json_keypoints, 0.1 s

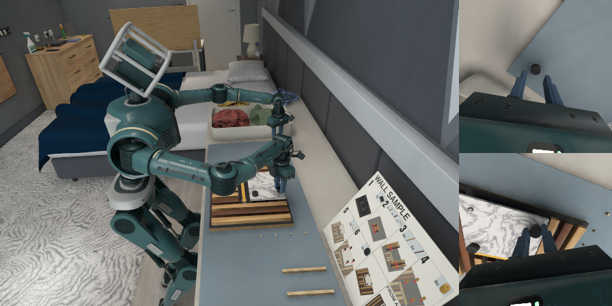R 557 -133 92, 0 0 -100, 49 -87 0, 24. L 626 330 70, 0 0 -100, -87 -49 0, 33. Base. Camera 358 -1075 858, 0 85 -53, 100 -4 -5
{"right": {"points": [556.8, -132.7, 212.2, 545.8, -113.8, 92.2, 567.2, -151.7, 92.2]}, "left": {"points": [626.1, 330.4, 190.1, 603.2, 317.3, 70.0, 649.7, 343.6, 70.2]}, "base": [0.0, 0.0, 0.000]}

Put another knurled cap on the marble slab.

{"right": {"points": [557.4, -133.5, 208.2, 552.2, -124.8, 88.2, 562.1, -142.2, 88.2]}, "left": {"points": [626.0, 330.4, 190.1, 603.2, 317.3, 70.1, 649.7, 343.7, 70.2]}, "base": [0.0, -0.2, 0.000]}
